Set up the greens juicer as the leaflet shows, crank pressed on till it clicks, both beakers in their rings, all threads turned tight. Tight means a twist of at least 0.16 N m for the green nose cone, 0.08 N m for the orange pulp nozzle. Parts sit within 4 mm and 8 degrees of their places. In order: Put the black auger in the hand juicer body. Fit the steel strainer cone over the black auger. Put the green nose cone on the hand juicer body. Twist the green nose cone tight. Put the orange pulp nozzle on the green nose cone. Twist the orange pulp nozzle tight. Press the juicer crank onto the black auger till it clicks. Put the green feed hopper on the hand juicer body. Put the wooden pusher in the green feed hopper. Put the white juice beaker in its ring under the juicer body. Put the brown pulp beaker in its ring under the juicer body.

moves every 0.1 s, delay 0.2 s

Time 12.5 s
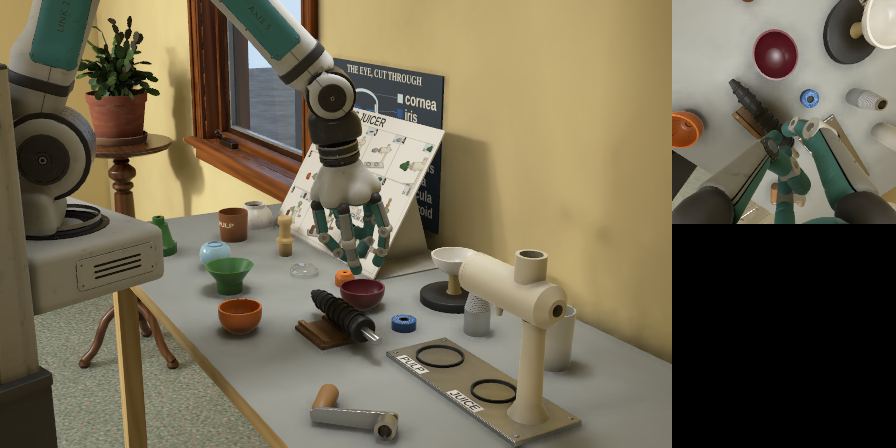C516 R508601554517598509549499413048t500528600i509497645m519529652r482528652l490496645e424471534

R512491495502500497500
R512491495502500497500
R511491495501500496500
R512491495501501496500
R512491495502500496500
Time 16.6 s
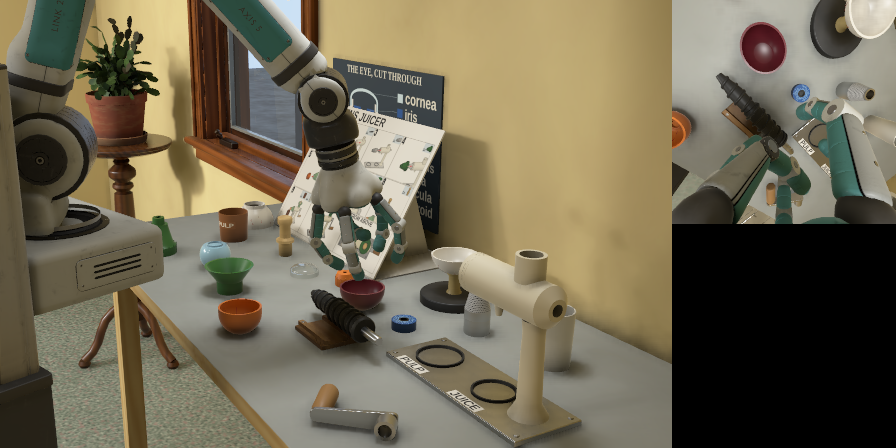C516 R509601551522597511547499412077t500528600i535489647m532545647r468545647l465489646e422471532

R487507505499500502500
R487507504499500502500
R487507504499500502500
R487507505499500503500
R486507505
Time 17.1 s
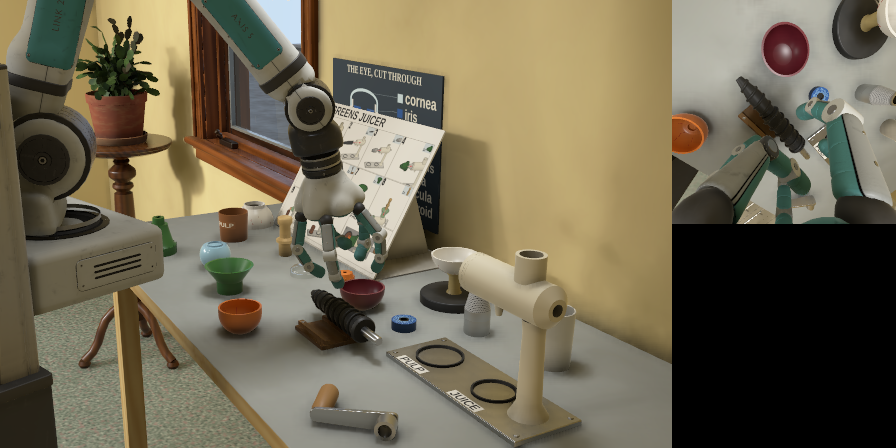C516 R502605553519598509547499412077t500528600i535489647m532545647r468545647l465489646e421470533

R486508505500500502500
R491505503
hold
hold
hold
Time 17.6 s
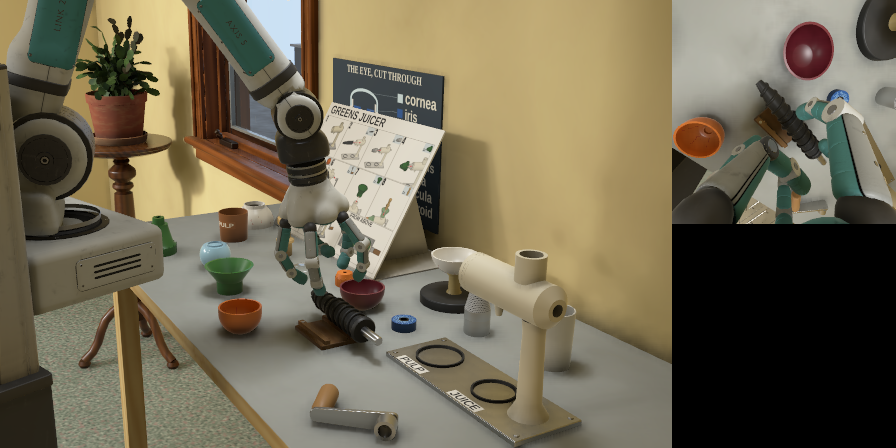C516 R496609556516598508547500412077t500528600i535489647m532545647r468545647l465489646e421471534

R501509500
R503519501500501501500
R504525501
R504525501
R503522501
R502517501
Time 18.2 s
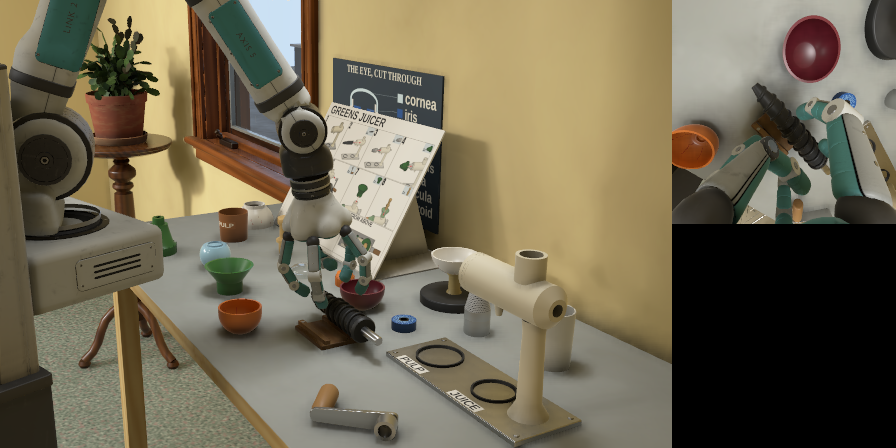C516 R497616556515599508546500411077t500528600i535489647m532545647r468545647l465489646e428473536

R501509500
R500503500
hold
hold
Ri491503500m494492500r507490500l509503501
